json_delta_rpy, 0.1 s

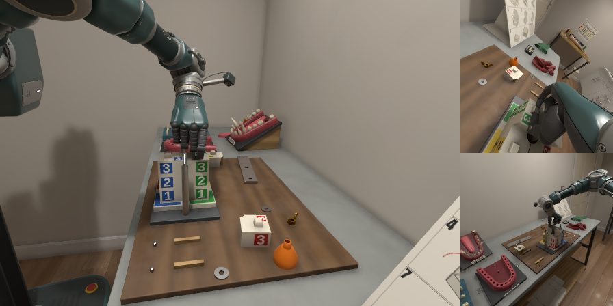R 493 -289 957, 0 0 -100, -14 -99 0, 6, tips 18 32 106, 19 61 108, 7 45 62, -10 42 56, -22 42 51. Camera 378 -785 1151, 34 88 -34, 94 -35 5

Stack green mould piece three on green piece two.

{"arm": {"position": {"x": 1.2, "y": -3.2, "z": 7.5}, "grip": 0.11, "thumb": {"thumb_x": 0.0, "thumb_y": -0.6, "thumb_z": -1.3}, "index": {"index_x": -0.2, "index_y": 2.3, "index_z": 0.2}}}
